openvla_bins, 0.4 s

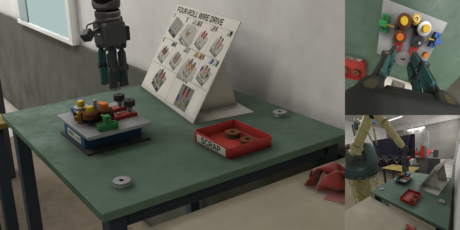R -149 -94 1373, 6 94 33, -52 -26 82, 37. Base. Camera 1379, -5 -94 -34

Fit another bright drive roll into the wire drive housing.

91 130 135 128 128 128 69 128 128 128
